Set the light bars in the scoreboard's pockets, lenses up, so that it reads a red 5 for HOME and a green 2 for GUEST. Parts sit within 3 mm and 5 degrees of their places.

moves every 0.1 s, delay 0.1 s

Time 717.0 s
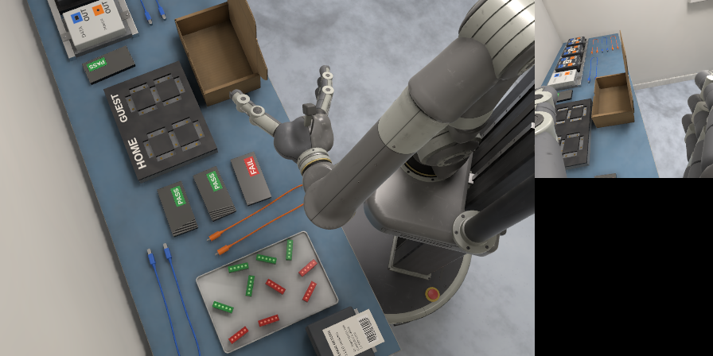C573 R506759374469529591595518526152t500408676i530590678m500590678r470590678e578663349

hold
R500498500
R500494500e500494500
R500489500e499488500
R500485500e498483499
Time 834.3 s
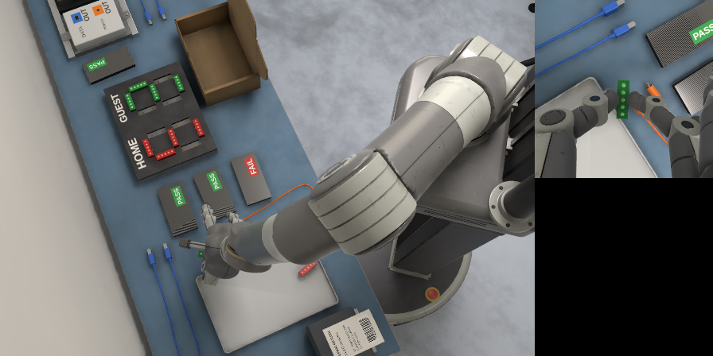C573 R466820305463592511516495599009t500482676i530603673m500514678r470597675e525663293

R488497547499492500500e466490558
R487496550499492500500e470491561
R486496550500492500500e475493563
R487497550500491500500e480495563
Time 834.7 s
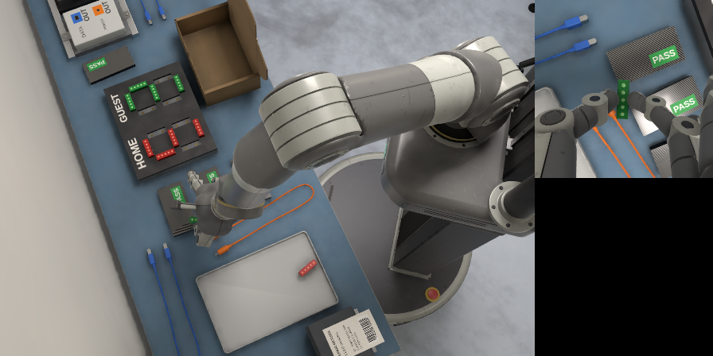C573 R460818326462592506503495600009t500482676i530603674m500514678r470595677e510659318

R486497550500491500500
R486497550499491499500
R486497551499491499500
R487497551500492500500
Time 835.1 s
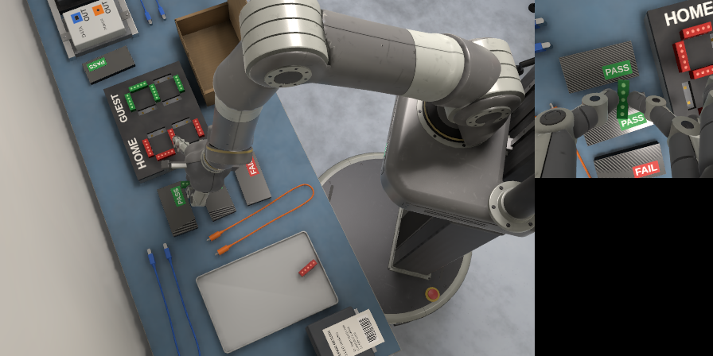C573 R453817350462593500487495599009t500482676i530603674m500514678r470594677e503657353

R487497550500492500500
R487497550500492500500
R486497550499492500500
R486498549499492500500
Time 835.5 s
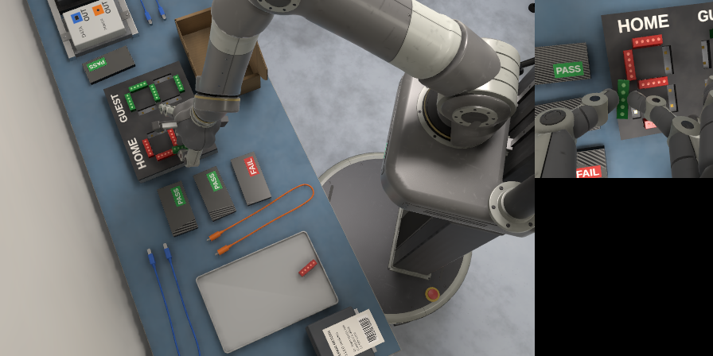C573 R447816370462593496476494597009t500482676i530603674m500514678r470594677e504658373

R486499549500493500500
R487501548500494500500
R488505546499494501500
R489509542499495501500
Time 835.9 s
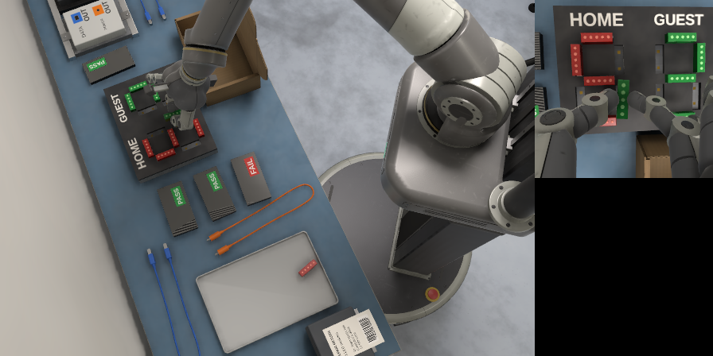C573 R440816394463593491464495593009t500482676i530603674m500514678r470594677e514667407

R492514530500496500500
R495517516
R498514505500499500500
hold
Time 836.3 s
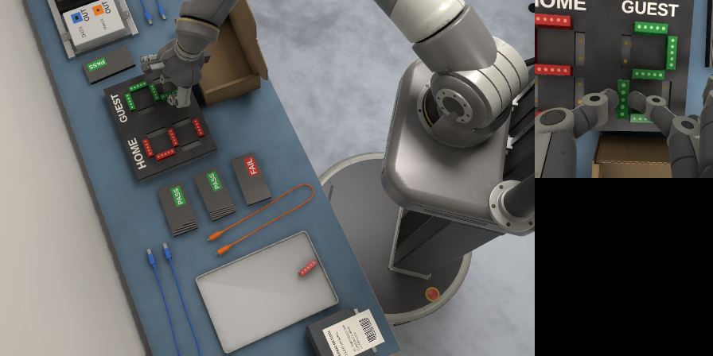C573 R437822405464593489459495591009t500482676i530603674m500514678r470594677e517677417

hold
R500499500
R500500500500500501500t500508497i500502499m500489496r500504498
Rr500506497
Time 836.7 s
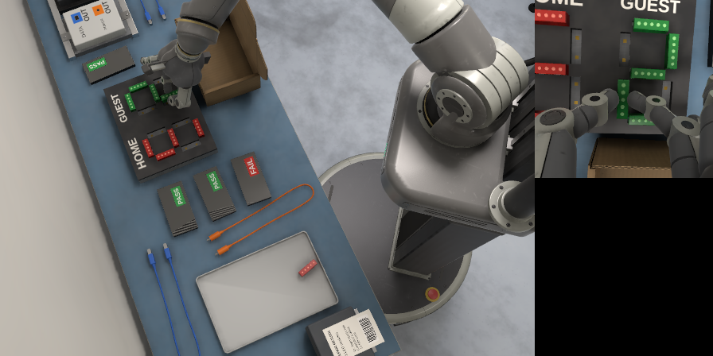C573 R437823405464593489459495591009t500482676i530603674m500514678r470594677e517677417

hold
Ri500502499r500506497
Ri500502499r500506497
Rr500506497
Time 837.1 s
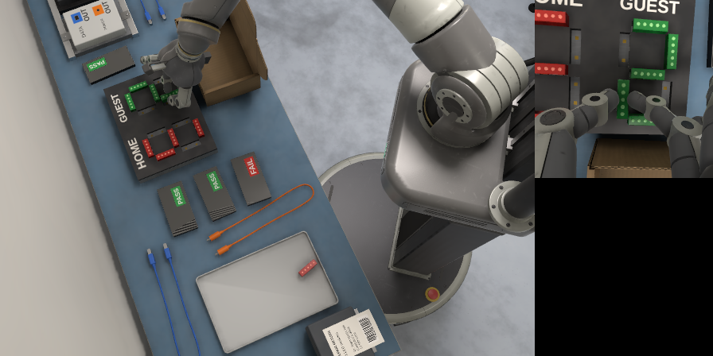C573 R437823405463592489459495591009t500482676i530604673m500514678r470602673e517677417

Ri500502499r500506497
Ri500502499r500505497
Ri500502499r500505497
hold
